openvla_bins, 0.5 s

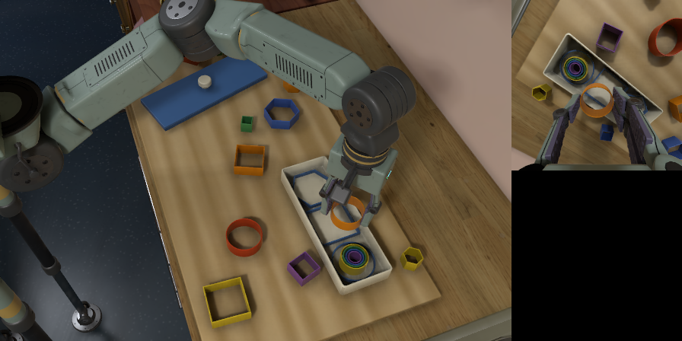R 150 60 864, -1 60 80, -86 -42 30, 52. Base. Camera 1727, 1 -60 -80

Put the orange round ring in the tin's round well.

136 167 107 128 143 147 106 128 128 128
